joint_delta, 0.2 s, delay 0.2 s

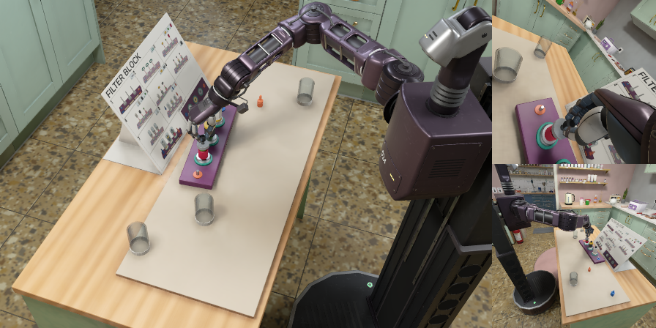R joints 92 69 -108 103 -112 42 -149, 508 -307 128, 0 0 -100, 97 22 0, 9, tips 13 28 104, 21 49 106, 5 51 105, -8 36 47, -18 35 43. Torso joints 689. Base. Camera 562 749 1168, -11 -67 -74, -99 13 4

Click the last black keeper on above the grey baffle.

R485496497494487486508491t503516495i498491497m500493497r500500500l500500500 B500500500
